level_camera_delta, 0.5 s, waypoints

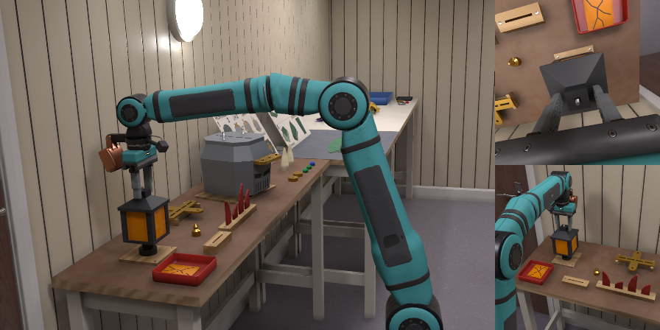R -307 451 1585, 0 100 -1, -34 0 -94, 50. Camera 641, -1 24 97, 100 4 0

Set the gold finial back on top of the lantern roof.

R510456512
